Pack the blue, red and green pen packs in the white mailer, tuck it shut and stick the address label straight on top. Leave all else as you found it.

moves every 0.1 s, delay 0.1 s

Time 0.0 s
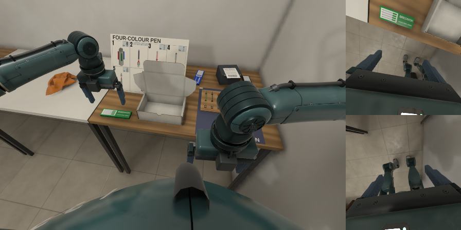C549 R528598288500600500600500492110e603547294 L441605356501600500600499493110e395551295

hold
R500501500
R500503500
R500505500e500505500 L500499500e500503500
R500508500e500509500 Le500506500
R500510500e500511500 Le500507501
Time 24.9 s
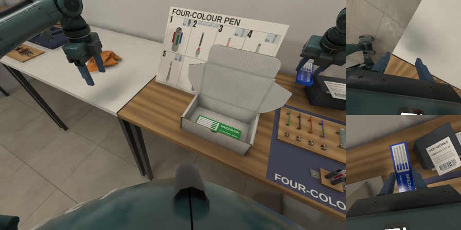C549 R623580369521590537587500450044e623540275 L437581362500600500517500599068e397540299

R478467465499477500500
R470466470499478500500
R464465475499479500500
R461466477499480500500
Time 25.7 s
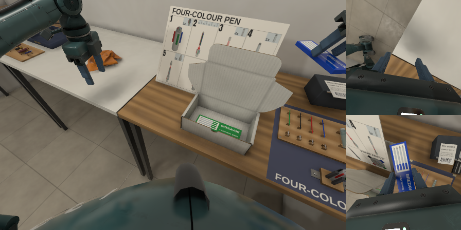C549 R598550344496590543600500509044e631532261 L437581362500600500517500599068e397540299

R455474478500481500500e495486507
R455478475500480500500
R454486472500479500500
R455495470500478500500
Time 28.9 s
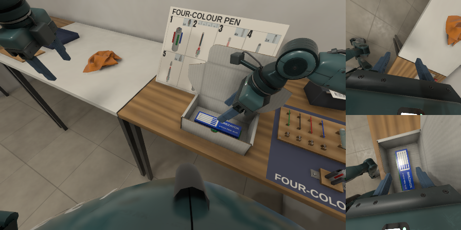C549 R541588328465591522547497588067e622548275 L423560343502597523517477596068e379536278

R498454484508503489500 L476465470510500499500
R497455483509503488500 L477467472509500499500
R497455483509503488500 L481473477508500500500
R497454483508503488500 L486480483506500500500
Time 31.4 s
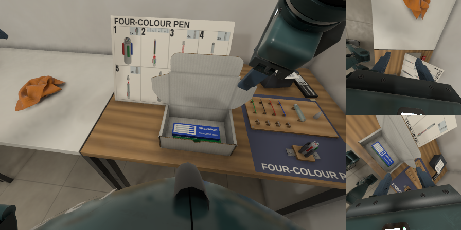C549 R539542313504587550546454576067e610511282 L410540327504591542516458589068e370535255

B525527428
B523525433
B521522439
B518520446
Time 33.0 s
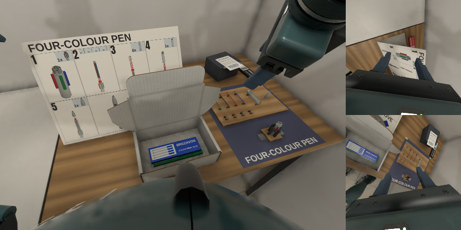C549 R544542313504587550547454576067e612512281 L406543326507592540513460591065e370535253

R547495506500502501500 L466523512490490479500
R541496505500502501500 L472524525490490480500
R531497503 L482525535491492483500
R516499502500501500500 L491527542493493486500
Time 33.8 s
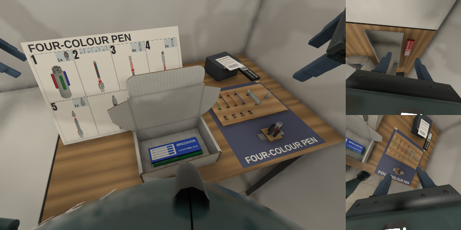C549 R564540316504587550550455574067e627521264 L392566353544587523478485596060e373539266

L521526541496496492500e522507539
L529526536497497493500e521505534
L535526531497497494500e521510527
L540526523497497495500e517513521
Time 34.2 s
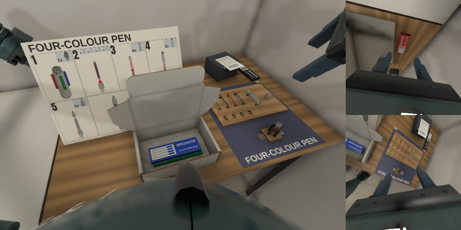C549 R564540316504587550550455574067e627521265 L404579371554582521470496595060e384544286

L542525515498498495500e511513511
L536520508499498497500e506511506
L526514504499499498500e504507503
L514507502
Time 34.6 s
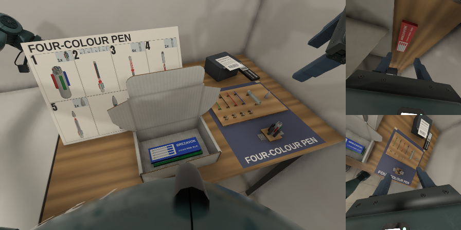C549 R564540316504587550550455574067e627521264 L419588376558579520467500595060e388548289

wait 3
L500500500
hold
R500499501
hold
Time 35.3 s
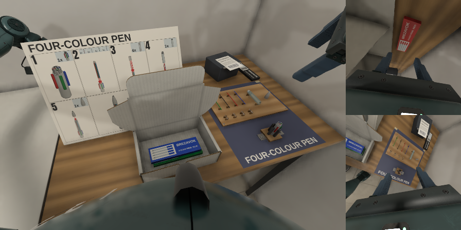C549 R564540316504587550550455574067e627521264 L421589376558579520467500595060e388548290

hold
hold
L493508499500501500500
L486517498501502500500
L483523497501503500500
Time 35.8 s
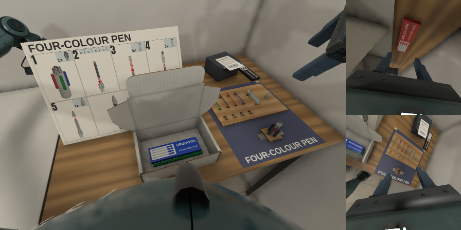C549 R564540316504587550550455574067e627521265 L420590376558579519468500595060e388549290

L483525497500503500500
L489525498
L495523500500501500500
L499521500
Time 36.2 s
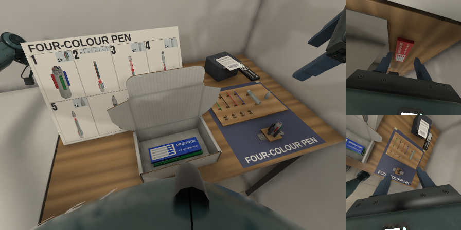C549 R564540316504587550550455574067e627521265 L413601375559579518472500596060e390553290

L499519500
L500511500
hold
L500500500
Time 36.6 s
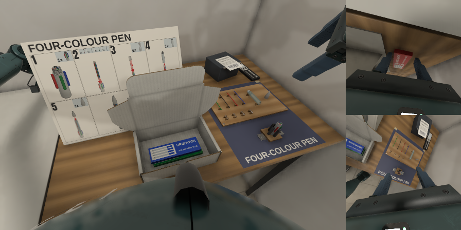C549 R564540316504587550550455574067e627521265 L413608375559579517472500596060e392556291

L499500500500500500497
L500500500
L501500500500500500497
hold
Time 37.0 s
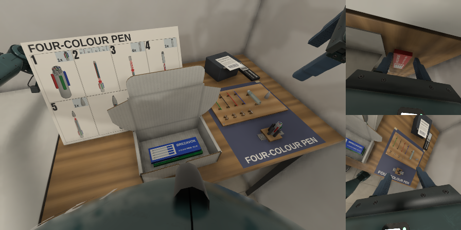C549 R564540316504587550550455574067e627521265 L413608375559579517472500596057e392556291

L500500500500500500497
hold
L500500500500500500497
hold
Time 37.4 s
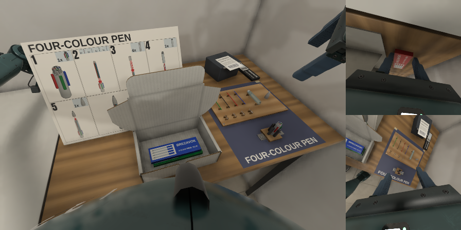C549 R564540316504587550550455574067e627521265 L413608375559579517472500596051e391556291

L500500500500500500497
hold
L500500500500500500497
hold
L500498500
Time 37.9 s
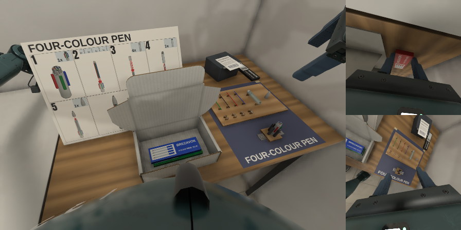C549 R564540316504587550550455574067e627521265 L413608375559579517472500596045e391556291

L500489500
L499477500
L499469500
L500465500
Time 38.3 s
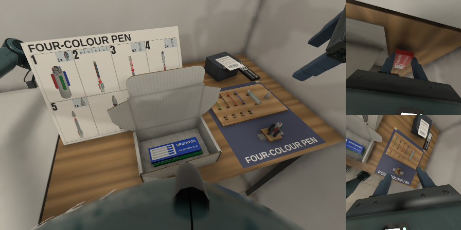C549 R564540316504587550550455574067e627521265 L413602375559579518472500596045e391554290

L500469500e496485499
L501477500
L500489500
hold
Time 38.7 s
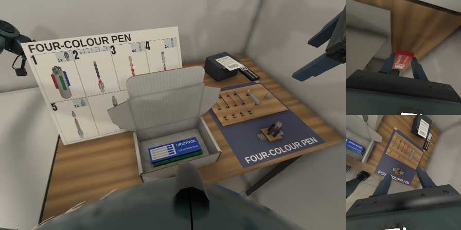C549 R564540316504587550550455574067e627521265 L413590375559579517472500596045e389548290

hold
L500499500
hold
L500500500
R492501499 L502493501
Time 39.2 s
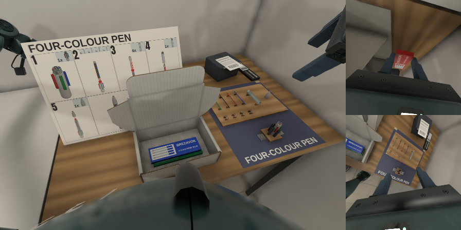C549 R564540316504587550550455574067e627521265 L413590375559579517472500596045e389548290

R477503497500501501500 L506478503
R463504496501502501500e480485525 L509464506
R454505494501502501500e471480531 L512455507
R455505494500502501500 L514449506
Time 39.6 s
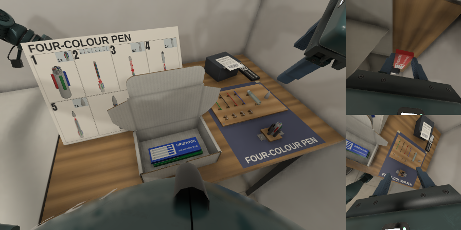C549 R555541315504587550551455573067e622518271 L415581376559579518472499596045e390545292

R463504495 L513447504
R477502497500501501500 L513447500
R491501499 L512447496
L512449489e501477498
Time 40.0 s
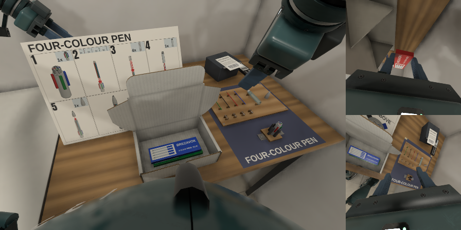C549 R539543312505587550554456572067e610511282 L421554377559579517472500596045e395533296

R500500500 L511452481e494480492
L510457472e487487485
L510465463
L511477456
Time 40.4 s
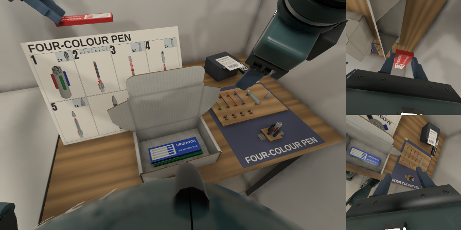C549 R539543313504587550554456572067e609511282 L426536370559579518472499596045e392527293

L514490451
L517504452
L519517457
L520523466
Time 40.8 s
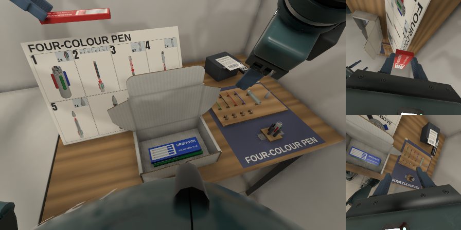C549 R539543313504587550554456572067e610512283 L432531349559579518472499596045e381530280

L520522477
L515515488
L506507495
hold
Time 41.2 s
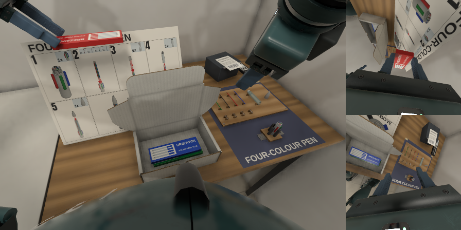C549 R539543313504587550554456572067e610512282 L440539338559579518472499596045e376534271

L500500500
hold
B498498502
B493494509
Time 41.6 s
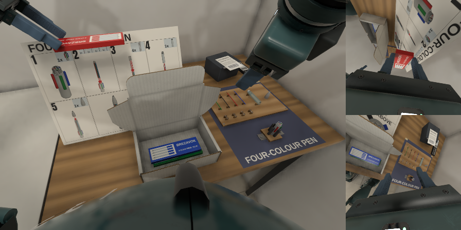C549 R539543312504587550554456572067e610511282 L440540338559579517472500596045e376535271

B485487518
B477481526
B471475533
B467471540
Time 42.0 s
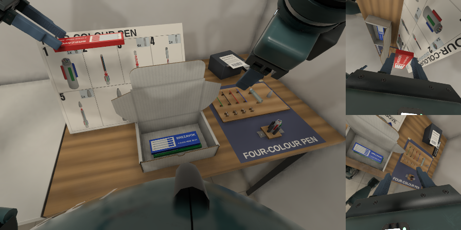C549 R539543312504587550554456572067e609511283 L440540338559579517472500596045e375535274

B463467545
B461465547
B460464547
B462465546
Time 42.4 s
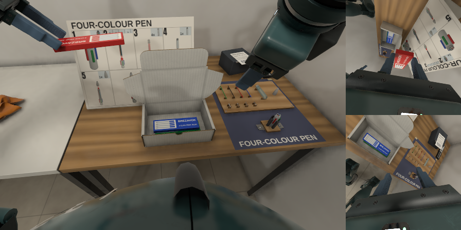C549 R539543313504587550554456572067e609511283 L440539338559579517472500596045e375535276

B464468543
B468472539
B473476533
B480482525
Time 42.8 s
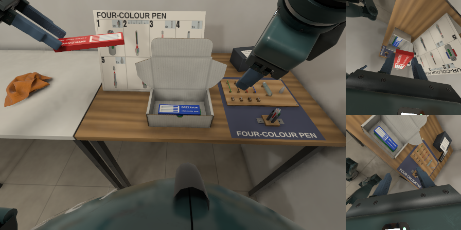C549 R539543313504586550554456572067e610512283 L440539338559579518472499596045e376535271

B487488516
B494495507
hold
hold
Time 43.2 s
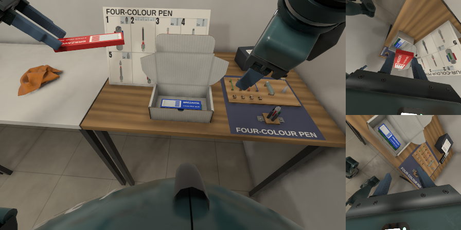C549 R539543313504586550554456572067e609511283 L440539338559579517472499596045e376535271

hold
hold
L510508502500502500500
L522517505500504500500
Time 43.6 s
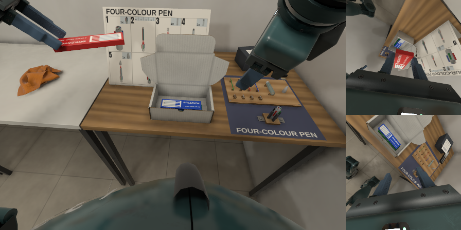C549 R539543313504587550554456572067e610511283 L440540338559579517473500596045e376535271

L531524507500505500500
L535527508500506500500
L537530509500507500500
L538530509500507500500
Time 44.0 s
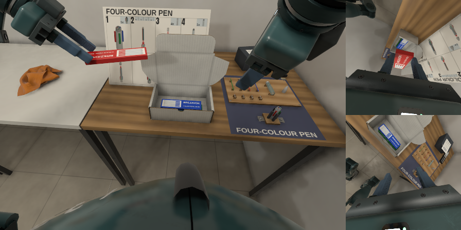C549 R539543312504587550554456572067e610511282 L457553342561579511482500598045e381538280

L538530508500507500500
L538530509500507500500
L538529509500506500500e520507523
L538529509500506500500
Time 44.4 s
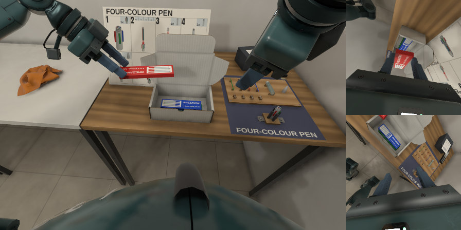C549 R539543312504587550554456572067e610511282 L472564345561579505492500600045e387541288

L537529509501507499500
L537531509500507499500
L537531509500506500500
L534532509500506500500
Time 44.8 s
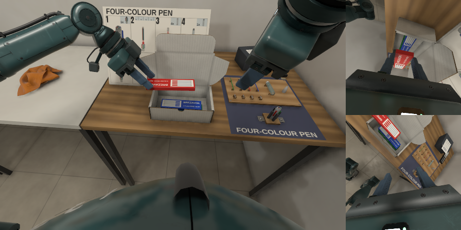C549 R539543312504587550554456572067e610511282 L489578349562579498502500600045e398546299

L524534507500504500500
L513536506501502500500
L505532504
L501527503
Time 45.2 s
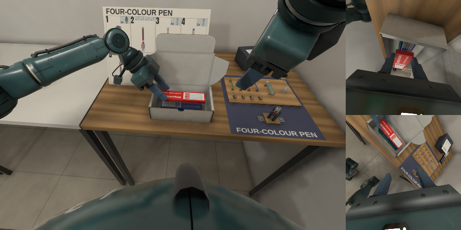C549 R539543312504587550554456572067e610511282 L498595352561579495508500600045e408555304

L499520502
L500515500e500503499
L500507500
hold
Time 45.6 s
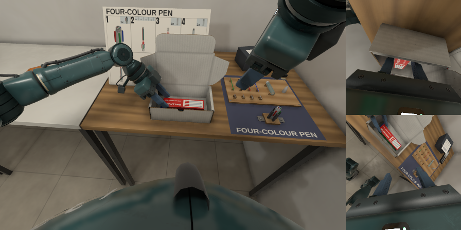C549 R539543313504586550554456572067e610511283 L498601353561579496508499600045e408557304

hold
R502504512498497501497 L500501500499500500512
R504508524495493502500 L500499500
R506511533492491503497 L500486500500500500500
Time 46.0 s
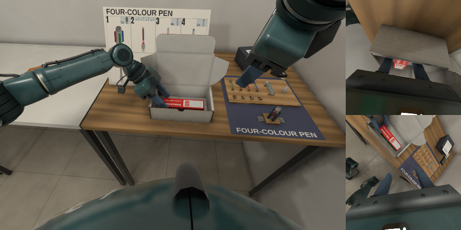C549 R539544316502588548552458575064e610513283 L498602353561579495508500600056e409557304

R507512538492489503500 L499471500502501500497
R507513541492488504497 L493465500506507499500
R507513542491488504500 L487467498511514499497
R507513542491488504497 L482477498516519499500
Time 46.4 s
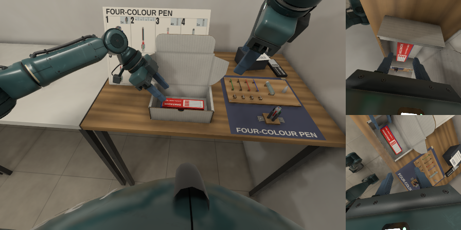C549 R542549333490593535540472587058e612522284 L496590353562579496515493599051e407553304

R507513542491488504500e489509512 L480486497519522498497
R507513542491488504497 L480491498520523498500
R507512542492488503500 L482491499520523498497
R507512541492488503497 L484490501520524498500
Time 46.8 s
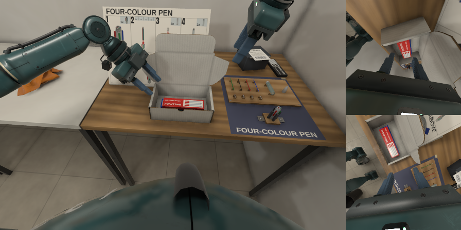C549 R546555352479596518524487596052e607526290 L487583352562578499545465582045e401551300

R506511538492489503500 L486488502520524499497e493497495
R505509531494491503497 L488486504520523499500e495495497
R503506522496493502500 L490484506520523498497e497497498
R502503511498497501497 L492483508520523498500e500496501
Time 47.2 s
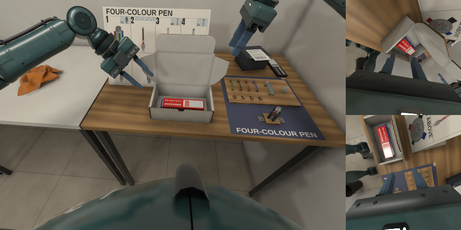C549 R549560367473596504510499600046e594528298 L481577353564577500568444548039e397551297

R500500503500499500500 L493483508520524498497
R500499500500500500497 L495481509521524498500
L496480510521523498500
R499500500500500500497 L497481511520523499500
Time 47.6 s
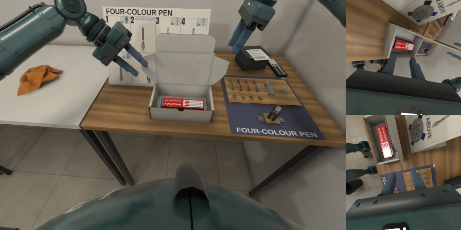C549 R549560369472596502508501600040e590528300 L478569357566575501575434501036e398549298

L498482511520523499500
R500500500500500500497 L500481511520523498500
L501482510520524498500
L503484510521524498500
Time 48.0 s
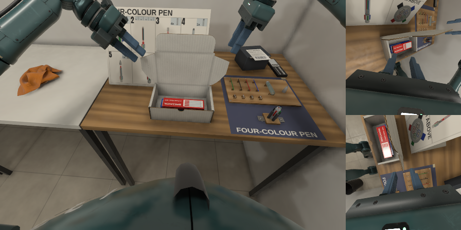C549 R549560369472596502508500600034e590528300 L478561362568573500565438456036e401547301

L505485511521523498500
L507486511520523499500
L509488511520523499500e516490509
L513490511521523498500
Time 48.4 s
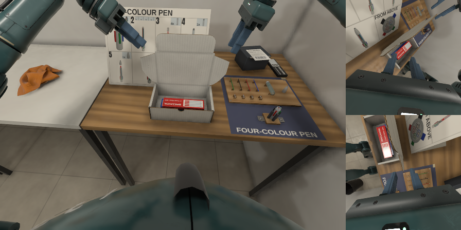C549 R549560369472596502508500600034e590528300 L480554366570572497541457420036e408545306

L515491511521523498500
L517492511520523498500
L518493511519522498500
L515495508516518499500
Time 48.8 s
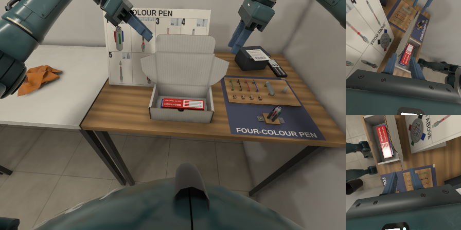C549 R549561369472596502508500600034e590528300 L487551371571571495508484402036e417542310

L511496506512513499500
L506498503507507499500
hold
hold
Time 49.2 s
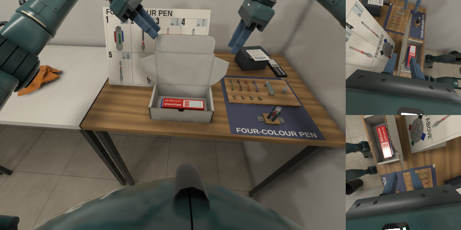C549 R549561369472596502508500600034e590528300 L491549373571571494492500400036e424540313

hold
R498507500
R496515500 L501501500
R496518501501501499500 L507507500
R496517501 L514513499
